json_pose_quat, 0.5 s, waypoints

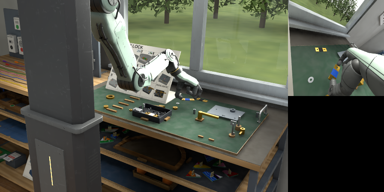R 717 -45 63, 0 0 -100, 56 -83 1, 35, tips 21 19 134, 21 93 135, 8 54 76, -13 52 68. Base. Camera -800 -758 735, 78 51 -37, 55 -83 1
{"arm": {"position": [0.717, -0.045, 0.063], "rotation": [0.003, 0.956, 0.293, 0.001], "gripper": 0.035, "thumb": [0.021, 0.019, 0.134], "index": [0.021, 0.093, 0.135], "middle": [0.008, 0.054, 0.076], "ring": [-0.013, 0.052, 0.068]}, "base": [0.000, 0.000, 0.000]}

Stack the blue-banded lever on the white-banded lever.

{"arm": {"position": [0.671, -0.023, 0.081], "rotation": [-0.004, 0.826, 0.563, 0.006], "gripper": 0.020, "thumb": [0.020, 0.033, 0.130], "index": [0.023, 0.079, 0.132]}}
